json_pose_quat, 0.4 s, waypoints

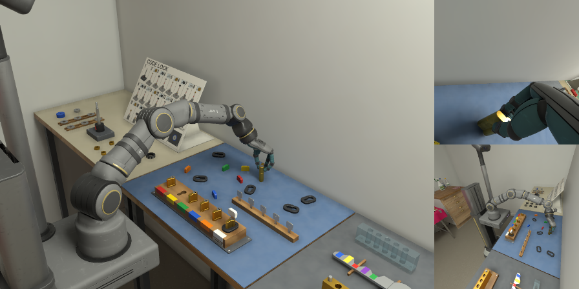R 660 -26 54, 0 0 -100, 53 -85 0, 9, tips 13 26 105, 18 46 107, 3 49 106. Base. Camera -308 -900 823, 58 67 -47, 76 -65 1
{"arm": {"position": [0.660, -0.026, 0.054], "rotation": [0.001, 0.961, 0.276, 0.001], "gripper": 0.009, "thumb": [0.013, 0.026, 0.105], "index": [0.018, 0.046, 0.107], "middle": [0.003, 0.049, 0.106]}, "base": [0.000, 0.000, 0.000]}

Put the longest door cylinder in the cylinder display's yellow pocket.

{"arm": {"position": [0.660, -0.027, 0.059], "gripper": 0.000, "thumb": [0.014, 0.039, 0.101], "index": [0.017, 0.040, 0.104], "middle": [0.003, 0.046, 0.104]}}
